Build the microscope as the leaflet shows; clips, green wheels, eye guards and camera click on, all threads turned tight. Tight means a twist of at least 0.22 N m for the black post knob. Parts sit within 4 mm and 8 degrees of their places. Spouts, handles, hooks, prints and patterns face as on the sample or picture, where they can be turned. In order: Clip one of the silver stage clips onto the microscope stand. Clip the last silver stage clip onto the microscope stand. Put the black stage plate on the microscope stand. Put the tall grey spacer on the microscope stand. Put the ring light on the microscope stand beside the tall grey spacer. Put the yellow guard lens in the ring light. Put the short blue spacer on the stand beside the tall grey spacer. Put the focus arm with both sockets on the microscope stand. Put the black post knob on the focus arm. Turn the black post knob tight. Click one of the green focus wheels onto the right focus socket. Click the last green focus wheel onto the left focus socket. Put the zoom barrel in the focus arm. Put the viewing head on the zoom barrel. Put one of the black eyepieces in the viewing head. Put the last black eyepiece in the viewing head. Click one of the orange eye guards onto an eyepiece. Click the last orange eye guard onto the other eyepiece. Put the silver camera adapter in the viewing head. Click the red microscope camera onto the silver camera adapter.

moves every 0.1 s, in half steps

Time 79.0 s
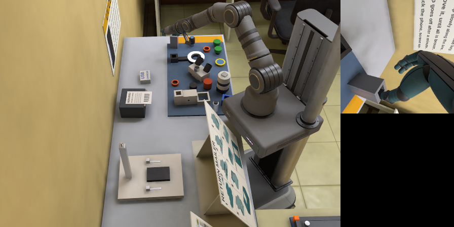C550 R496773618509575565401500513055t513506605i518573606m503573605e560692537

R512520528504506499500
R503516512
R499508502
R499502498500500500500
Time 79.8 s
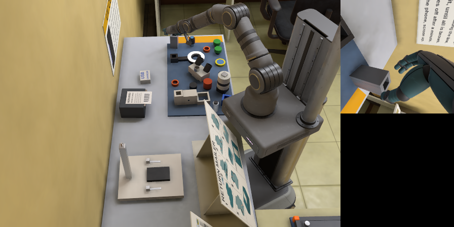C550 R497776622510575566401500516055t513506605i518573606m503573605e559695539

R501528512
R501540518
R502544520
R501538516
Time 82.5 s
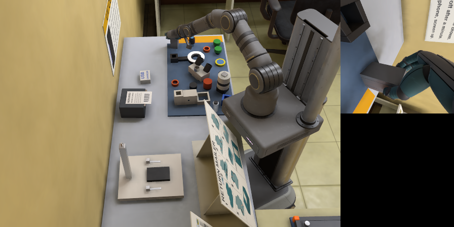C550 R498786627510575566401500516035t513514604i517561605m503561605e559703544

hold
R497498497
R497496497
hold
hold
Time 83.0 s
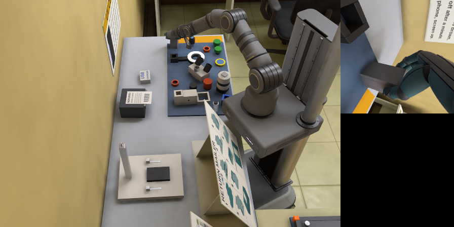C550 R498786627510575566401500516035t513514604i517561605m503561605e558703544

hold
R499484498
R496468495500498500500
R488456481500494500500
R475452464502490499500
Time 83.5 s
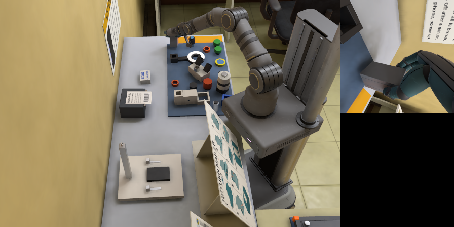C550 R497782626510575566401500514035t513514604i517561605m503561605e559700543

R458454435502482499500
R444454414500476500500t500524494
R438456399500472500500
R437456395500470500500
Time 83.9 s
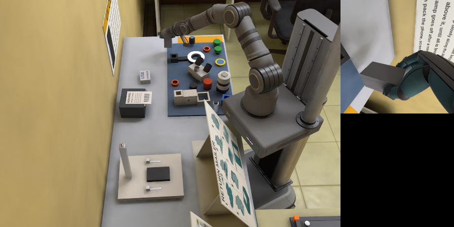C550 R488774613501574567400500501035t513514604i517561605m503561605e560692538

R439458391500470500500
R441460390500470500500
R443462389500470500500
R445464389500470500500
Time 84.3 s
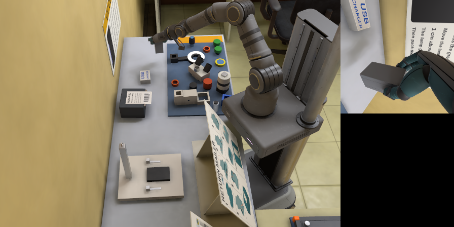C550 R477767593488574566402500483035t512514604i517561605m503562605e561685532

R446464386500470500500
R450464385500470500500
R452464383500470500500
R456464384499470498500
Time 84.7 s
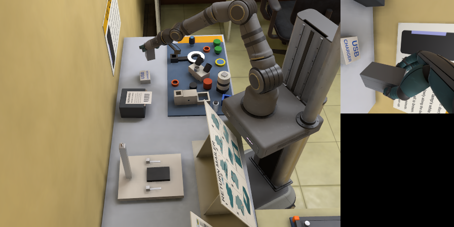C550 R468760572476574563406500465035t512514604i517561605m503562605e563681527

R458464383500470500500
R460464383500470500500
R461466380500470500500
R464464381500470500500
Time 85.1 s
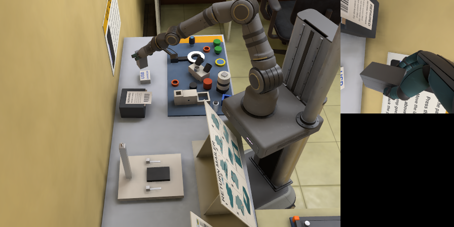C550 R460754551465574558415500448035t512514604i517561605m503562605e563677523

R468466380500470500500
R471464379500470500500
R473464379500470500500
R475464378500470500500
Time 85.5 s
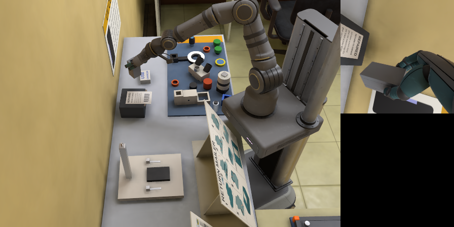C550 R455748529455573551426501433035t512514604i517561605m503562605e563676520

R477464378500470500500e493494481
R481464376500470500500e491494482
R484464378498470501500e489496482
R485464377500470500500e487498485
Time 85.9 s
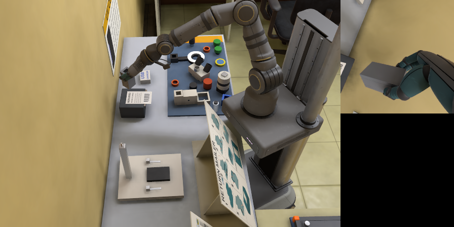C550 R451742510448573543437501422035t512514604i517561605m503562605e562674517

R487464377500470500500e485500485
R492464377500470500500e483502486
R496464378500470500500
R498464378500468500500
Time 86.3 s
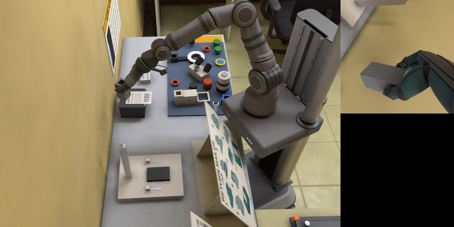C550 R449736487440573533453501412035t512514604i517561605m503562605e559674514

R500462377500468500500
R502462377500468500500
R504464378498470501500
R506464377498470501500
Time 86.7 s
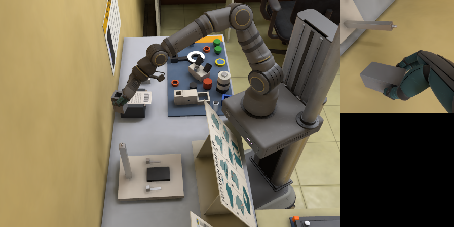C550 R449728462435573519473501404035t512514604i517561605m503562605e554676511

R509464379500470500500
R511464380500468500500
R514468382500468500500
R516476389500470500500
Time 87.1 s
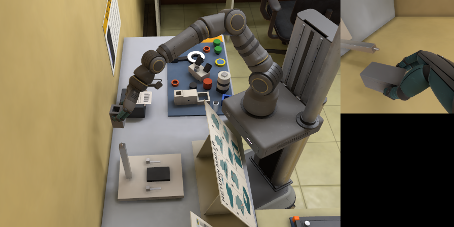C550 R451722440432573506492501400035t512514604i517561605m503562605e548678506

R516492404500474500500
R514508425500480500500
R508522454498488501500
R505524480
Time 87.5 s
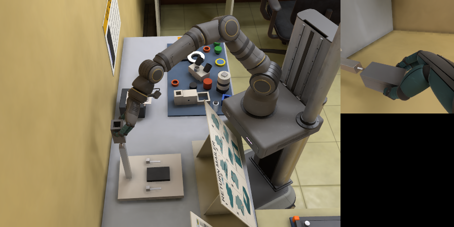C550 R453722425432574497506501400035t512514604i517561605m503562605e542682501

R503518495
hold
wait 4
Rt502524494m501491497
R499500502
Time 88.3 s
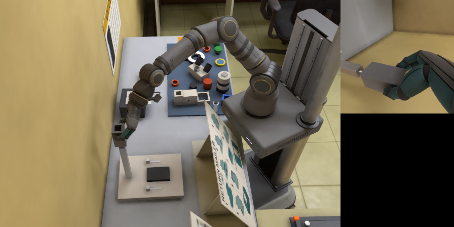C550 R454725424432573496506501400035t512514604i517561605m503562605e542682501

hold
hold
R500498500
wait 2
R500500500502500501500
R502504499503500503500
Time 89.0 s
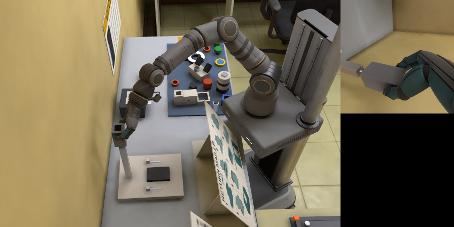C550 R454725424432573496506501400035t513514604i517561605m504561605e542682501

R503508497504500505500
R505510496504500505500
R505510496504500505500
R505512496506500505500
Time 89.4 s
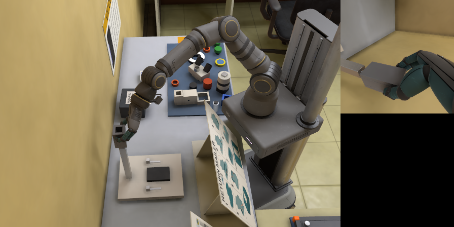C550 R454727423430571498506504400035t513514604i517561605m504561605e543681500

R503512497506500505500
R503510497504500505500
R503510497504500505500
R505510496504500505500
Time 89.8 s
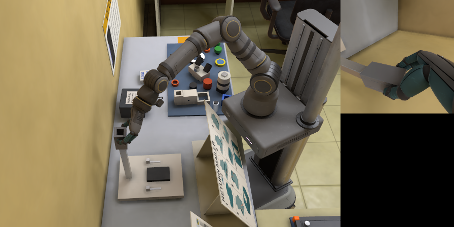C550 R455729423428569500506507400035t513514604i517561605m504561605e544680499

R503510497504500505500
R501510498
R499508502
R495504506
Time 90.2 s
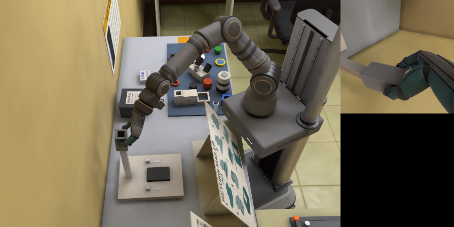C550 R455731422426567501506508401035t513514604i517561605m504561605e544679498

R492502509499500498500
R490500509494500493500
R490500509490500488500
R490502509488500487500
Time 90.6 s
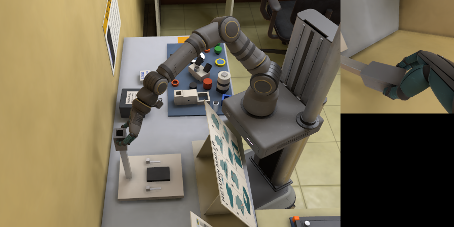C550 R454731424428570499506505400035t513514604i517561605m504561605e543681500

R493502506490500488500
R497506503494500493500
R500508500497500497500
R502510499
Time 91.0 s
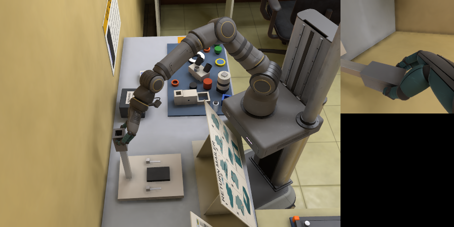C550 R453732424432573496506500400035t513514604i517561605m504561605e540684502

R502508499
hold
R500502500
hold
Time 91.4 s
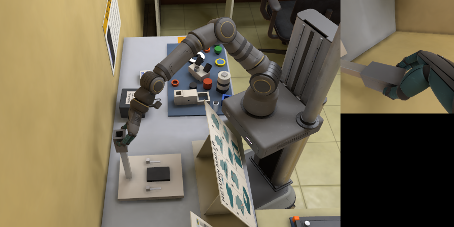C550 R454733424432573496506500400035t513514604i517561605m504561605e540684502

hold
hold
R500518500
R500536500
R500554500
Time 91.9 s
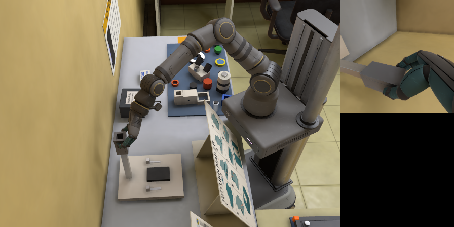C550 R454738424432573496506500400035t513514604i517561605m504561605e540685502

R500560500
R500566500
R500566500
R500566500
